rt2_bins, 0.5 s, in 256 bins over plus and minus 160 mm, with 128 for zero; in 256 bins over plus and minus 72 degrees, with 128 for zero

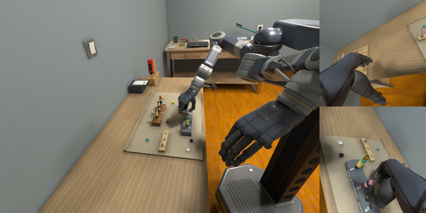R 450 -217 888, 0 0 -100, 95 32 0, 12, tips 18 28 106, 17 66 108, 6 43 74, -10 41 65, -22 39 59. L 443 229 1088, 0 0 -100, -100 0 0, 96, tips 15 12 123, 21 -106 124, 4 -106 125, -13 -107 122, -28 -104 102. Base. Camera 669 457 1402, -9 -83 -55, -98 15 -8

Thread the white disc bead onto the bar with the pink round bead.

0 141 171 157 127 129 128 223 128 128 128 128 128 128 128 128 128 128 128 128 129 128 129 128 128 128 128 128 128 0 128 128 128 128 128 128 128 128 128 128 128 128 128 128 128 128 128 128
